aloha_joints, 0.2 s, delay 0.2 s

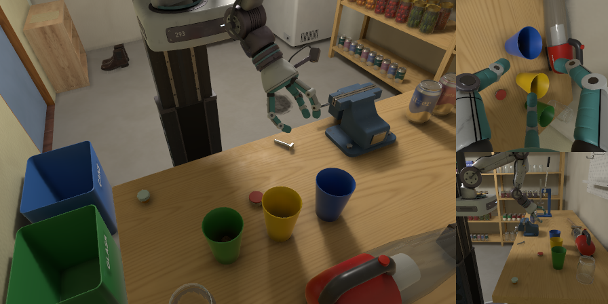R joints -22 57 140 -62 60, 422 145 225, 65 26 -71, 65 -67 35, 60, tips 0 -36 123, 32 18 123, -32 18 123. Torso joints 910. Camera 838 -158 609, -69 22 -69, 37 93 -7
[-0.377, 1.002, 2.444, -1.080, 1.042, 0.50, 0.000, -0.036, 0.123, 0.032, 0.018, 0.123, -0.032, 0.018, 0.123, 0.910]

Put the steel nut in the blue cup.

done
